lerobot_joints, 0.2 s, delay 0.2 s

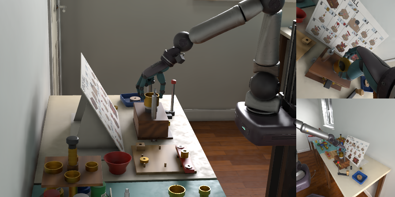R joints -51 10 -55 113 19 25 -15, 516 23 145, 0 0 -100, 100 0 0, 51, tips 15 12 125, 24 77 126, 6 78 126, -10 43 56, -22 42 51. Torso joints 559. Base. Camera 776 1777 801, -13 -93 -35, -99 12 4
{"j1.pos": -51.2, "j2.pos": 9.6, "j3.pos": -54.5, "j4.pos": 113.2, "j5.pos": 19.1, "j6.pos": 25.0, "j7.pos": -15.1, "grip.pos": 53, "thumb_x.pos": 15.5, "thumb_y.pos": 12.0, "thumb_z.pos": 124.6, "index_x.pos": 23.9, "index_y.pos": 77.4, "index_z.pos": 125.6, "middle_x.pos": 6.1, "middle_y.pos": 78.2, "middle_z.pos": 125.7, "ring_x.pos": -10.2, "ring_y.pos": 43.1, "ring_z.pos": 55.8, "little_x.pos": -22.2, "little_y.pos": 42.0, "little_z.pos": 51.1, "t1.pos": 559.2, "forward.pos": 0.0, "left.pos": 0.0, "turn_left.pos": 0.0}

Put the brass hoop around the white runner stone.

{"j1.pos": -47.1, "j2.pos": 11.5, "j3.pos": -50.8, "j4.pos": 114.9, "j5.pos": 24.2, "j6.pos": 22.1, "j7.pos": -19.8, "grip.pos": 37, "thumb_x.pos": 16.5, "thumb_y.pos": 31.7, "thumb_z.pos": 122.4, "index_x.pos": 22.7, "index_y.pos": 67.7, "index_z.pos": 124.3, "middle_x.pos": 6.1, "middle_y.pos": 67.5, "middle_z.pos": 123.0, "ring_x.pos": -10.3, "ring_y.pos": 43.4, "ring_z.pos": 55.8, "little_x.pos": -21.9, "little_y.pos": 42.0, "little_z.pos": 51.2, "t1.pos": 559.3, "forward.pos": -0.1, "left.pos": 0.1, "turn_left.pos": 0.0}
